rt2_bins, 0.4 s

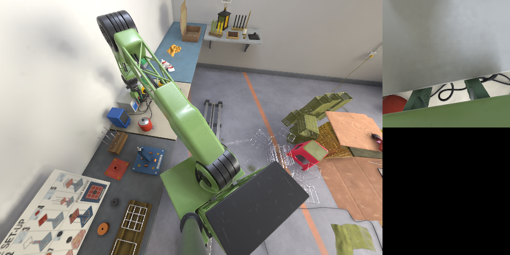R 943 138 48, 0 0 -100, 75 -66 0, 50. Base. Camera -1 160 921, 45 -27 -85, -51 -86 0

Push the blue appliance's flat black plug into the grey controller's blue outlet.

0 120 87 156 128 128 87 117 128 128 128
